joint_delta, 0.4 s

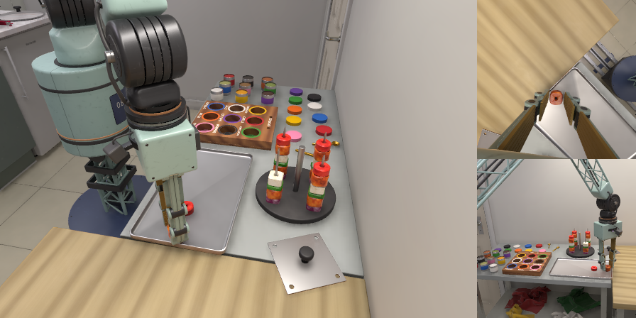R joints 48 46 99 0 35 -84, 573 -594 900, 0 0 -100, -60 80 0, 42. Torso joints 153. Camera 768 -981 1365, -14 79 -59, 98 18 1

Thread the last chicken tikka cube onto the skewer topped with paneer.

R500500500500500500486
